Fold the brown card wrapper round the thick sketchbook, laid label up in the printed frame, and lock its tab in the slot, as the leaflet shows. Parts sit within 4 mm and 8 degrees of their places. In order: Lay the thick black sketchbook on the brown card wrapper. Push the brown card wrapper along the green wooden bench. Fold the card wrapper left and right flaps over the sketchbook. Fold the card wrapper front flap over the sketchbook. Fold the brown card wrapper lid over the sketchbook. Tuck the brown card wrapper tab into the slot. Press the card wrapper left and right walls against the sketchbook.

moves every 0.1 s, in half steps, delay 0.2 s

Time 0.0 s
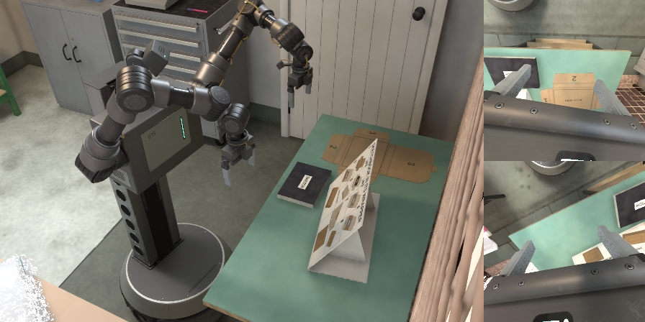C540 R479757533500600500562500578110e413667524 L539765650500600500563500578110e496687695

hold
B500500498
B500500493
B500500485
B500500476
R499500497 L499500497 B500500468
L500500496 B500500461
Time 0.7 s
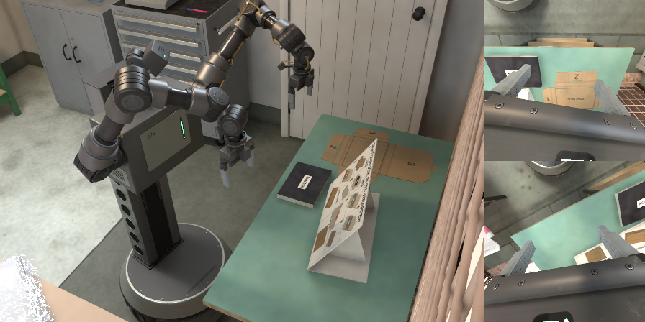C540 R477757531500600500565500576110e411667524 L540766647500600500565500576110e497687693

B500500454
R498500499 B500500447
B500500442
B500500436
L499498497 B500500431
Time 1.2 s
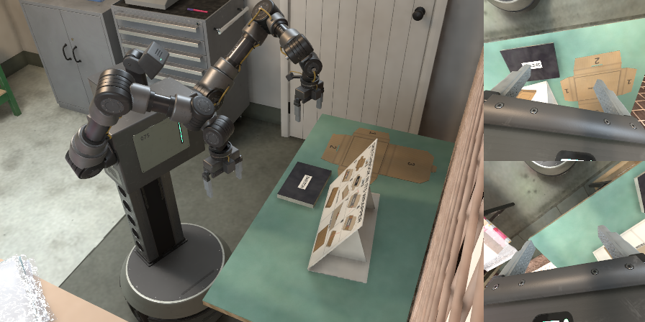C540 R465757518500600500576500565110e400667521 L545766622500600500576500565110e510687676

R498500499 B500500425
B500500421
R497500497 B500500418
B500500415
B500500413
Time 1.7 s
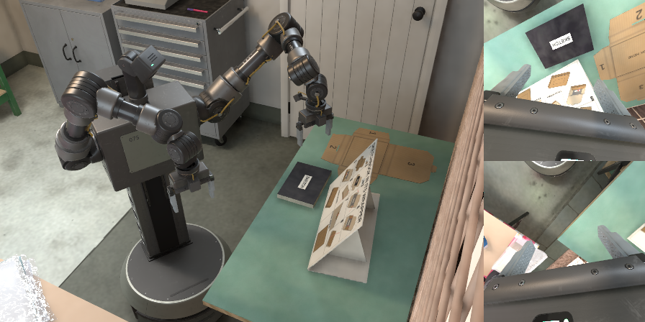C540 R441757501500600500590500544110e379667521 L545766580500600500590500544110e524686643

B500500412
B500500411
B500500410
B500500412
B500500413
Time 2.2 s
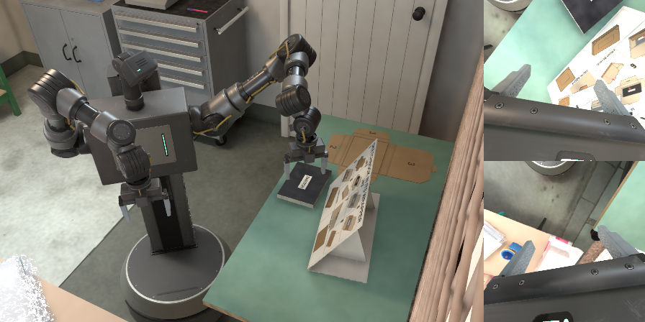C540 R407757489500600500599500514110e354667527 L530766533500600500599500514110e530686599

B500500416
B500500418
B500500422
B500500426
B500500430
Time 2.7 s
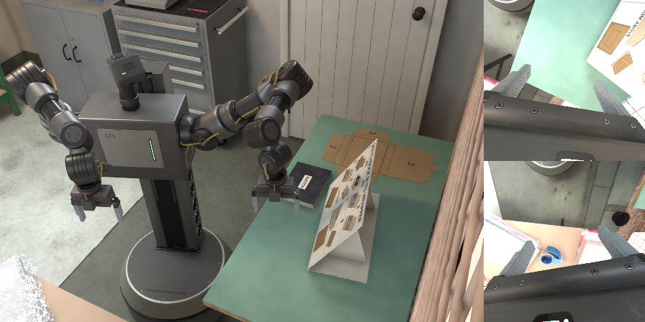C540 R372757489500600500599500484110e333667541 L503766494500600500599500483110e522686556

B500500436
R502498501 B500500442
B500500449
L502500501 B500500455
R502500501 B500500462
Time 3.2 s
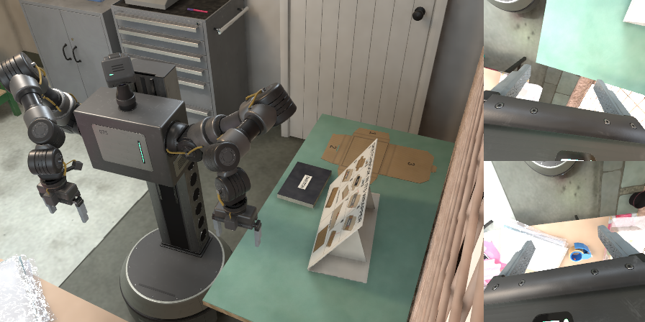C540 R346757496500600500592500461110e320667556 L475765470500600500592500461110e508686526

L502500501 B500500469
B500500476
L504500502 B500500485
R502500501 B500500493
B497500499
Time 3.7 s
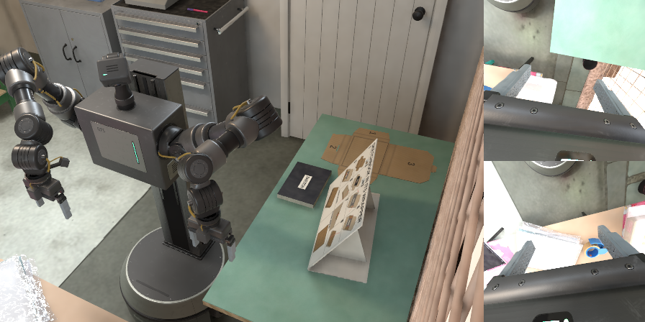C540 R334757501500600500587500451110e315667565 L459765461500600500587500451110e497686511

B492500500
L501498503 B485500501
B478500500
B470500500
B463500500
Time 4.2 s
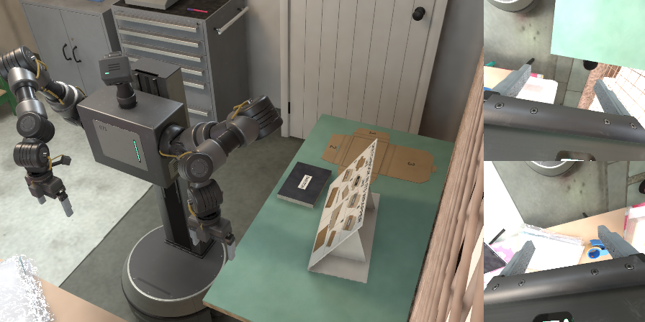C540 R336758505500600500587500450110e316667568 L460766464500600500587500450110e497687512

B457500501
B452500501
B446500500
R501498503 B441500500
B436500500
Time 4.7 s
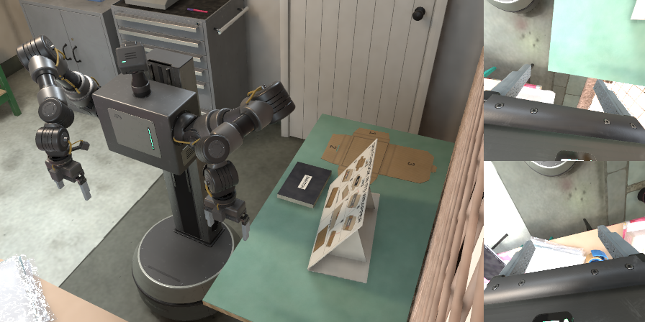C540 R346757523500600500587500450110e326667585 L471766482500600500587500450110e507687529

B432500500
B429500500
B426500500
B425500500
B424500500
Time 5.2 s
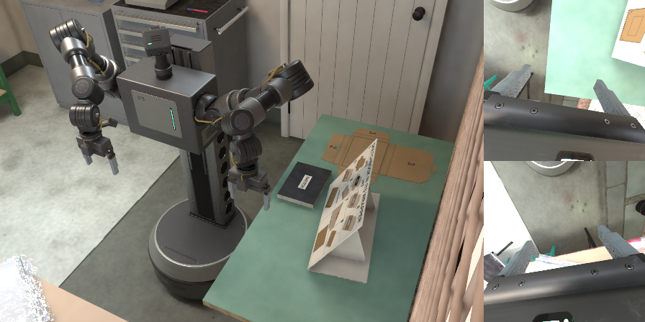C540 R364757553500600500587500450110e342667614 L488765512500600500587500450110e524687558

B422500500
B422500500
B423500500
B425500501
B427500501
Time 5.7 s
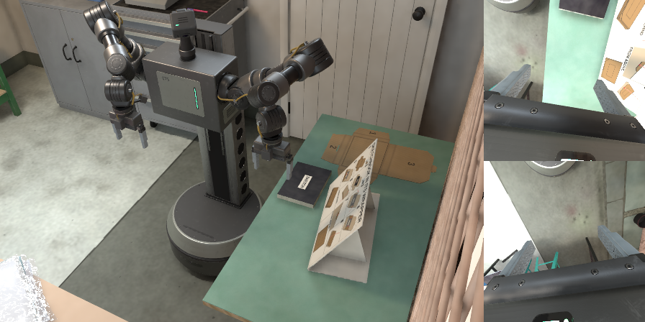C540 R383757587500600500587500450110e362667648 L508765546500600500587500450110e543687592

B430500500
B433500500
B438500500
B442500500
B447500500
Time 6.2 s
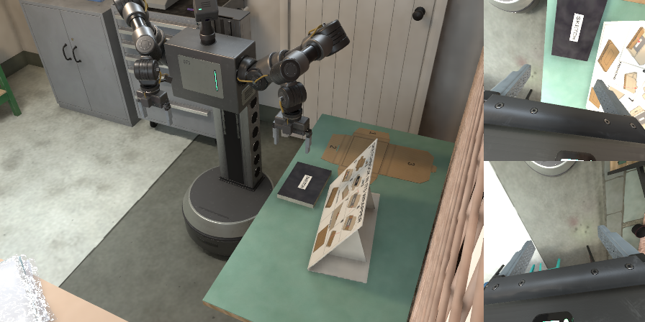C540 R401757618500600500587500450110e380667680 L526765578500600500587500450110e562687624

B453500500
B459500500
B465500500
B472500500
B479500500
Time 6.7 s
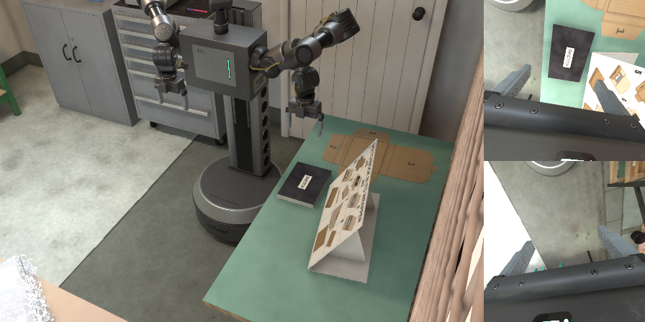C540 R414757640500600500587500450110e393667702 L538765599500600500587500450110e575687647

B487500500
B494500500
B498500503
B500500510
B500500520
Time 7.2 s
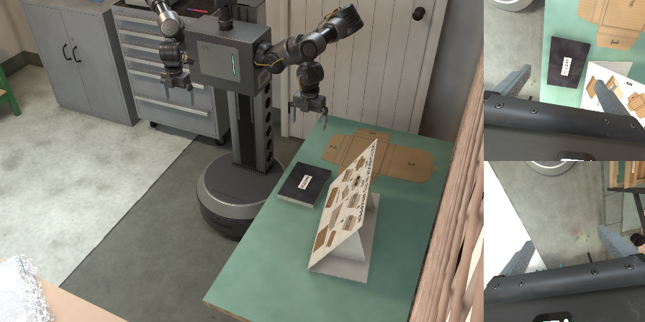C540 R418757647500600500587500450110e398667711 L542765606500600500587500450110e580687655

L503500503 B500500529
R504498500 B500500538
B500500546
L502500501 B500500553
B500500560
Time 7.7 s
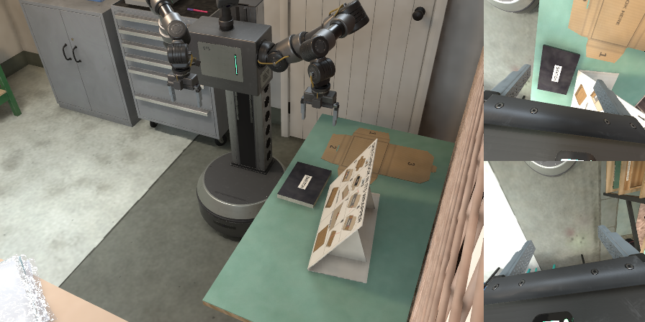C540 R427757642500600500591500459110e401667705 L555765613500600500591500459110e586687664

B500500566
R502500501 B500500572
B500500577
L502500501 B500500582
B500500585
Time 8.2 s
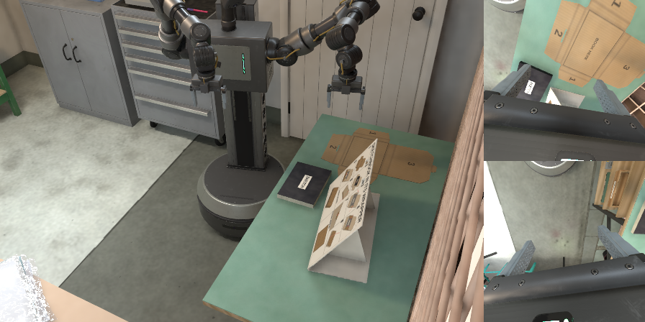C540 R453757635500600500598500480110e412667691 L584766636500600500598500480110e602687691

L501498503 B500500586
B500500588
B500500588
B500500587
B500500586
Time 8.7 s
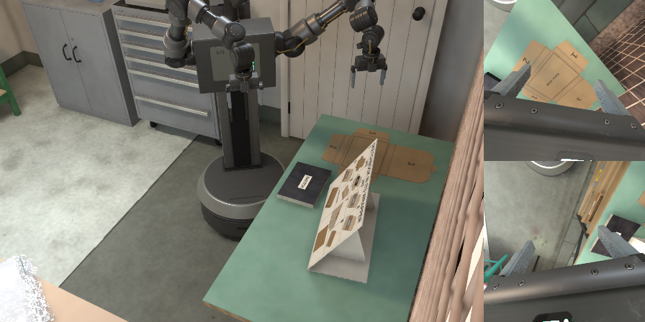C540 R488757634500600500599500511110e432667676 L612765675500600500599500511110e613687733

B500500583
B500500579
B500500574
L498500499 B500500568
B500500563
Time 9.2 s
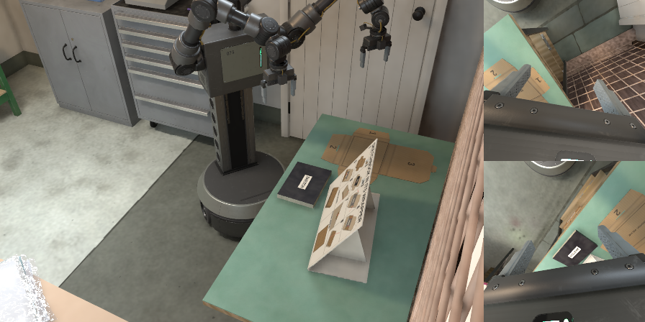C540 R520757644500600500592500539110e455667667 L627765719500600500592500539110e611687775

B500500556
R498500499 B500500548
L499498497 B500500540
B500500531
B500500523
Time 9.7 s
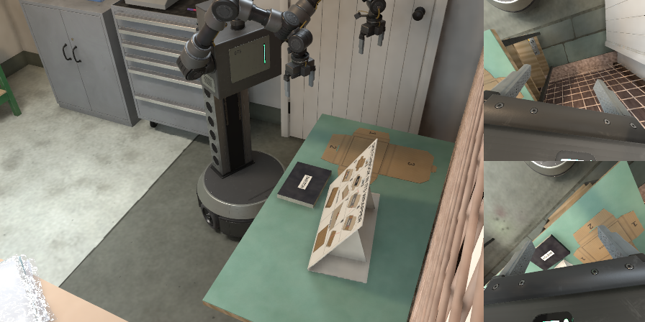C540 R540757656500600500582500557110e472667666 L630766752500600500582500557110e602687804

L499500497 B500500514
R496500498 L500500496
hold
hold
hold
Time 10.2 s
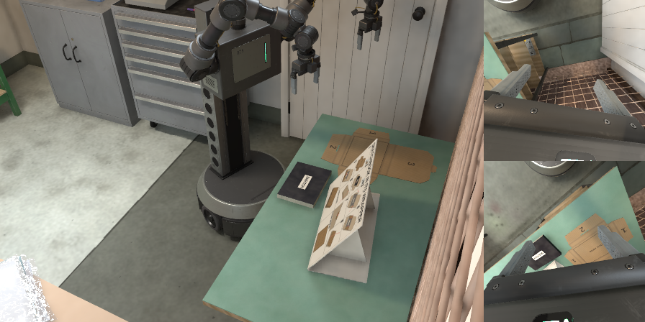C540 R545757660500600500579500562110e478667666 L629766760500600500579500562110e597687813

hold
hold
hold
L499500497497502501500
L498504495493506501500
L497506492488510503500
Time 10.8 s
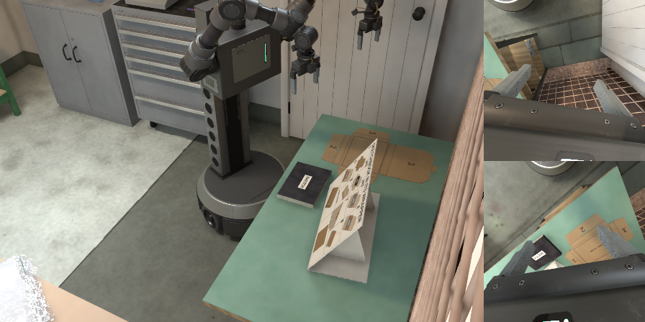C540 R545757660500600500579500562110e478667666 L629765760500600500579500562110e598687813

L495510491483516504500e500524530
L493512486478520506500e501530538
L492512479472526505500e502540542
L489512469467530506500e506552546
L487514464463534504500e508562547
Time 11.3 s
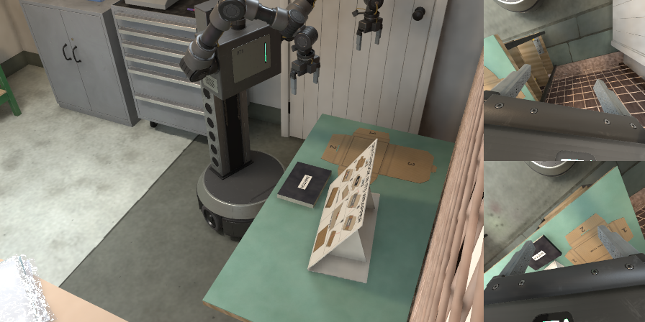C540 R544757660500600500579500562110e478667666 L628767758497599490584508554110e598691818

L485512454458538502500e513572547
L481508444452544499500e513580545
L475502431447548497500e518590538
L470496422444552493500e522598529
L467490414441554490500e529606519
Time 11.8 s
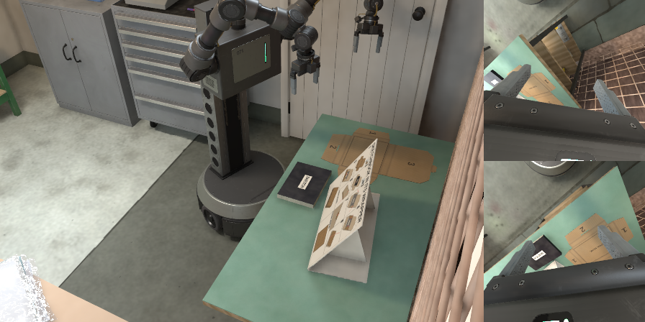C540 R544757660500600500579500562110e478667666 L625770749487592462595522522110e600706829

L462486410438554487500e531608504
L460484405438552487500e536608492
L458484404443548486500e541606470
L457488401449544487500
L456496399455540487500e547590435
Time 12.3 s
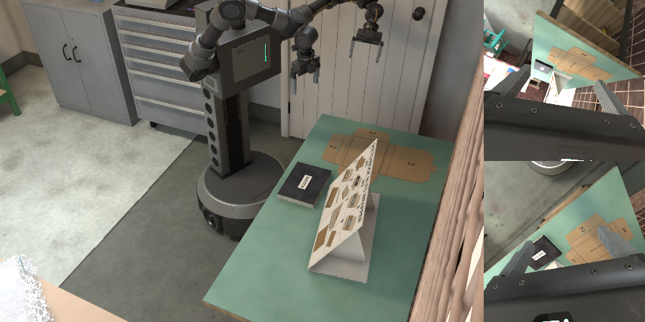C540 R544757660500600500579500562110e478667666 L618768729471568432595512471110e607730832

L454504395463536489500e552576420
L448506393471534487500e549560406
L438504391477536483500e550542389
L431502392482538481500e546526376
L424500393484538476500e540506371
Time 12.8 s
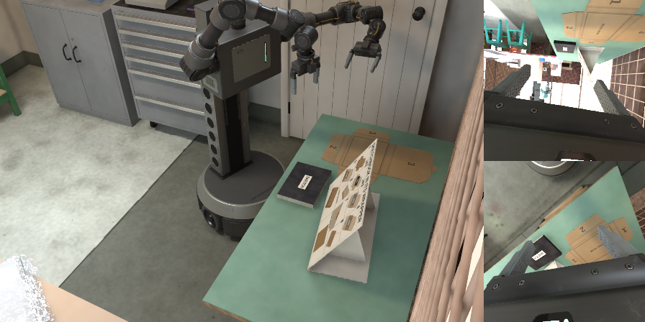C540 R544758660500600500579500562110e478667666 L607767705452547425580488441110e618750816

L418498397486538472500e534484369
L415494403488538467500e526462368
L415494414490538463500e518448371
L420494422491538459500e508434375
L426496434495536456500e497422381
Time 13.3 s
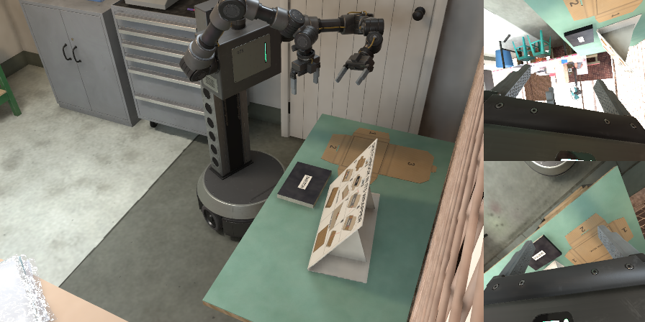C540 R545757660500600500579500562110e478666666 L589768680440548437553466423110e627750786

L434498441496534455500e488414390
L445498450496530455500e478410404
L455498457496528453500e472408414
L467498466496526453500e464404426
L476498470498524454500e460406435
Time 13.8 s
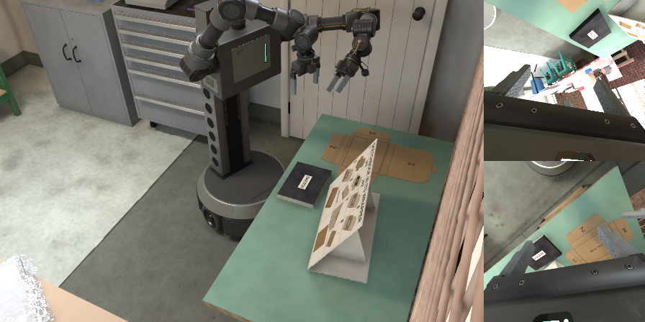C540 R544758660500600500579500562110e478667666 L573767664443567452514450415110e626733759

L487498475499520456500e457412447
L494496478500516459500e456418455
L501494483499514462500e457426464
L506492487499512467500e460436472
L508492491499510471500e464446478
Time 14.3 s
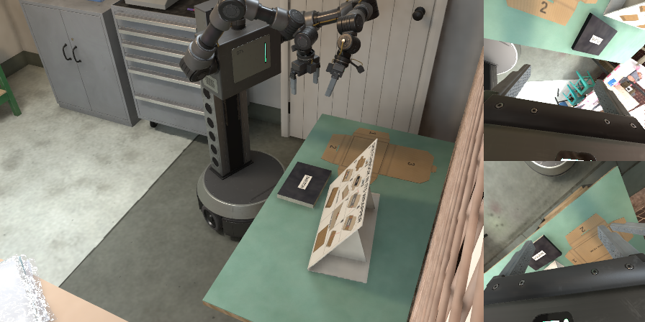C540 R544757660500600500579500562110e478667666 L568767657462583460479450416110e617712744

L508494492501508477500e468456482
L507494494501504483500e475468487
L504496495501502487500e482476492
L503498499499502493500
hold
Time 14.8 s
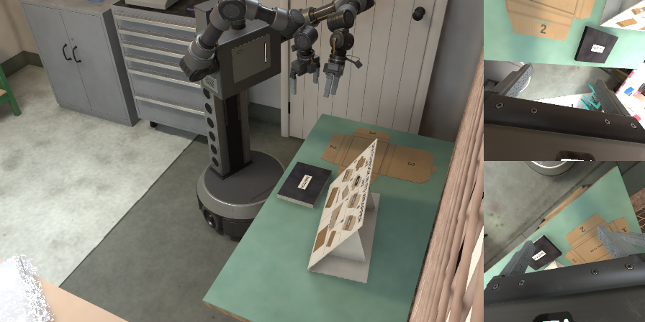C540 R544757660500600500579500562110e478667666 L569765655479590462462457418110e609699738

L500500500
hold
hold
R492510477507526499460 L495508491500500500460
R488520451513552495460 L488520482500500500460
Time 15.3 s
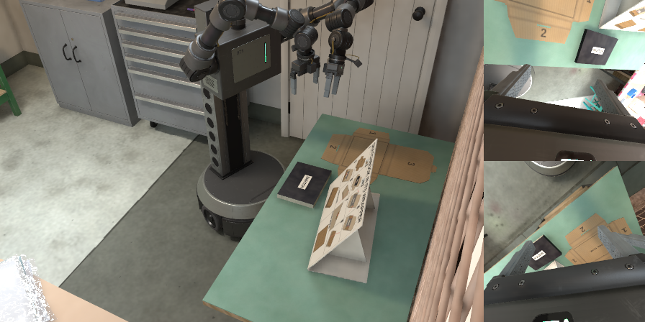C540 R545757660500600500579500562110e478667666 L570765654481590462460457419110e608698738

R480534420519570495460 L483532469500500500460
R477542401520572493460e463544384 L478542460503500499460
R475546396519570495460e458556375 L477542457501500498460
R475546396518570494460e450568374 L475544461500500500460
R475544396518570494460e445576379 L475542461498498499460
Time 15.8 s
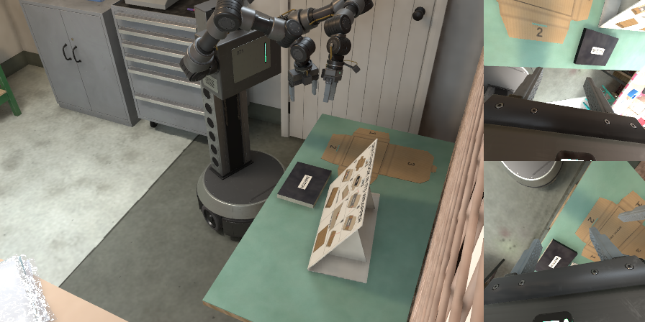C540 R542763647505599510596493528076e473672649 L567770650481591462460458419064e607700732

R473546395518572494460e440580392 L475544461500498500464
R474546393518572494467 L476542459
R473546395518572494500 L476544459
R475544396518570494500 L477542462
R475544396518570494500 L479544463
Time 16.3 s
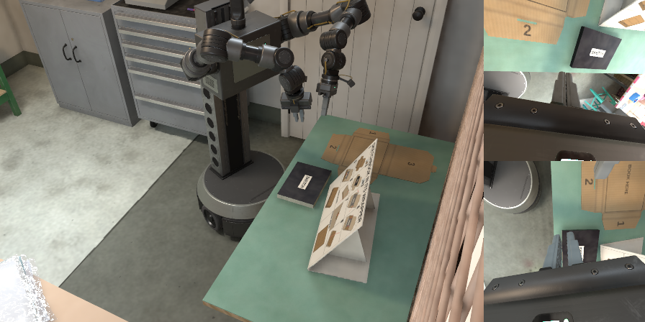C540 R536773623518597518594489469004e461689622 L561780640482591463460458418000e602706721

R475544396518570493500 L477544462
R475544396518570493500 L477546462
R475544396518570493500 L478548465
R475546396518572494500 L480548465
R476550398518572494500 L481550468
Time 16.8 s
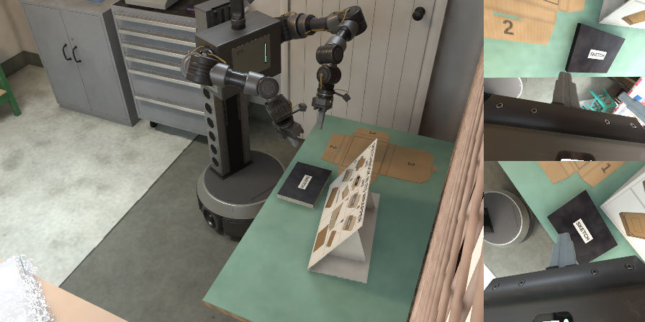C540 R530784598533593519562494421000e448704609 L556791631482591463460458418000e597713711

R477554401518572494500 L483552469
R478562404518572494500 L485556474
R479570413518572494500 L486556477e481534474
R483574432518570494500 L490552483
R488570451518566494500 L492544488
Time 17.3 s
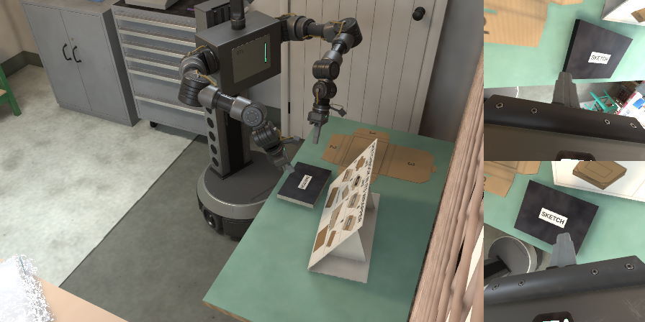C540 R525796574545589509508506401000e441719602 L552803623482591463460458418000e592722702

R494558473511546494500 L496534494
R498544488505522498500 L497526497
R501526498500506500500 L500514500
hold
R500502500
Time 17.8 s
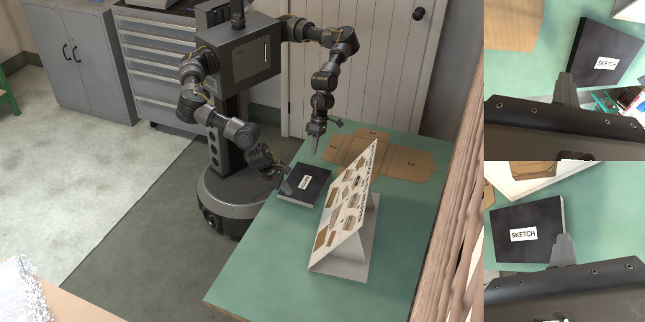C540 R522811563550586499466519408000e437733599 L550813620482591462460458418000e590729699

hold
hold
R509496489 L511492485500502500500
R518494479500502500500 L520488474
R518504479 L521502472500502500500
